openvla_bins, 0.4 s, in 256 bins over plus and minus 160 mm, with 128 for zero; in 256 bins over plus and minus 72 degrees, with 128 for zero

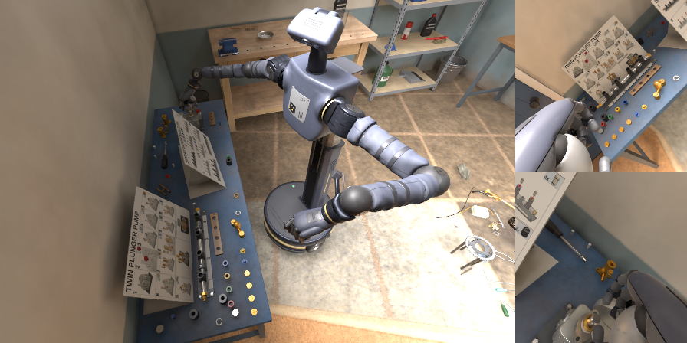R -423 -385 1533, 8 72 69, -89 36 -28, 17, tips 17 25 106, 17 70 108, 7 44 74, -10 40 66, -21 39 59. L 140 185 756, 3 63 77, 100 -3 -1, 23, tips 17 -21 106, 16 -73 108, 6 -44 74, -10 -40 66, -21 -39 60. Base. Camera 1860, -4 -63 -77

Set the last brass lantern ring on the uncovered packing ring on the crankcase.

127 101 93 128 128 128 48 128 128 128 128 128 128 128 128 128 128 128 128 128 128 128 128 128 128 128 128 128 61 128 128 128 128 128 128 128 128 128 128 128 128 128 128 128 128 128 128
